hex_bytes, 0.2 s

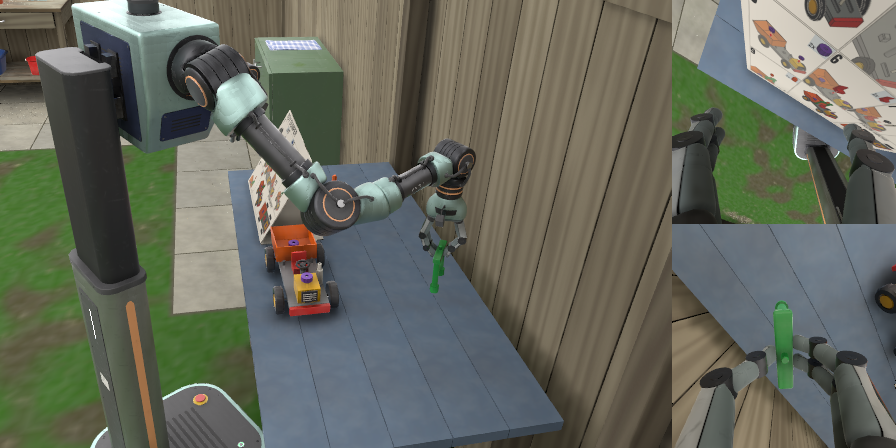R 275 764 1192, 0 100 0, -95 0 31, 12, tips 0 -15 144, 12 15 146, -12 15 146. L -259 788 1829, 0 100 0, 67 0 -75, 126, tips 0 75 145, 12 -74 147, -12 -74 147. Base. Camera 1778, 2 51 86, 100 -4 0

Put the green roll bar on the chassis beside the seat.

8057F38087F37FE800FFF8008008008008008008008008008038117FC8008008000008008008008008008008008008007BD8FF800
